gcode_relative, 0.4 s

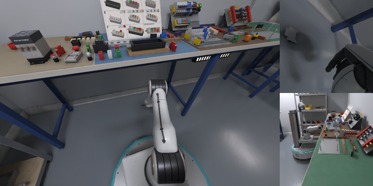R 608 -316 108, -30 -31 -90, 74 -67 -1, 50, tips 21 17 176, 21 116 178, 9 62 106, -14 57 94, -30 55 85. Base. Head -19 45. Camera 19 129 1098, 67 -23 -71, -32 -95 0

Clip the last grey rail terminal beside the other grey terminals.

G91 G1 X96.6 Y41.9 Z-11.0 A-6.0 B5.2 C21.5 S49.6
